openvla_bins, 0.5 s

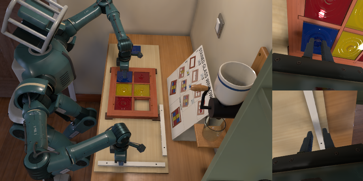R -64 298 1146, -4 67 74, -1 74 -67, 28. L -65 -92 1513, -3 67 74, -1 74 -67, 21. Base. Camera 1118, 4 -67 -74

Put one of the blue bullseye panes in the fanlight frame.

128 128 128 128 128 128 64 129 130 130 128 128 128 0 128 128 128
